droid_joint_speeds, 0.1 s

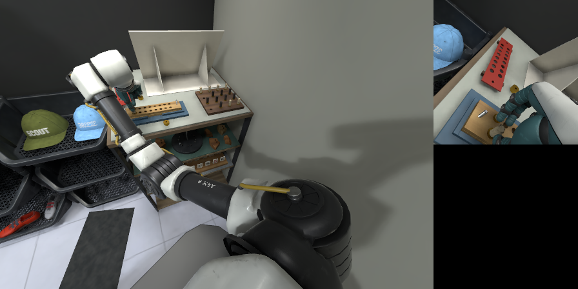R joints 61 -10 78 -24 -94 18, 674 -198 81, 5 -2 -100, 92 -38 5, 18, tips 15 31 125, 23 63 126, 6 65 125, -10 41 63, -22 39 57. Torso joints 244. Base. Head -46 45. Camera 110 -61 456, 40 -51 -76, -71 -70 9

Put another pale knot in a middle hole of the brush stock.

[0.18, 0.31, -0.01, 0.14, -0.20, 0.08, 0.83, 0.000, 0.000, 0.000, 0.000, 0.000, 0.000, 0.004, -0.010, 0.000, 0.000, 0.000, 0.000, 0.000, 0.000, 0.000, 0.000, 0.000, 0.000, 0.00, 0.00, 0.00]
